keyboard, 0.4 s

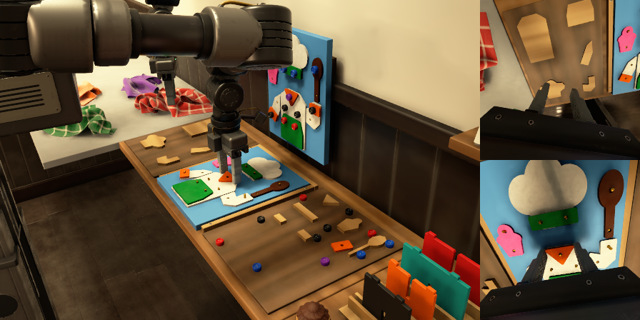R -60 570 980, -1 100 0, 53 0 -85, 52. L -220 459 1225, 0 100 0, 6 0 -100, 41. Base. Camera 607, -3 48 88, 100 6 0

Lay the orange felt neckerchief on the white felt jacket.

R> f1 z10
